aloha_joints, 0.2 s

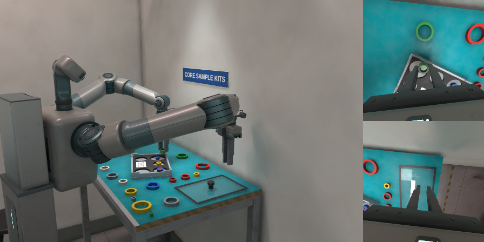R joints 123 54 -121 98 -72 83 -127, 600 -389 129, 0 0 -100, -26 -96 0, 22. L joints 112 21 -114 97 109 -72 70, 611 75 75, 1 0 -100, 3 -100 0, 37. Torso joints 568. Camera -435 -1243 612, 65 73 -22, 74 -67 -1
[1.957, 0.370, -1.994, 1.688, 1.899, -1.265, 1.221, 0.29, 2.140, 0.942, -2.118, 1.712, -1.264, 1.455, -2.211, 0.17, 0.568]

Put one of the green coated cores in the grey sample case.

[1.962, 0.431, -2.018, 1.791, 1.870, -1.239, 1.262, 0.20, 2.140, 0.941, -2.118, 1.710, -1.264, 1.456, -2.213, 0.17, 0.568]
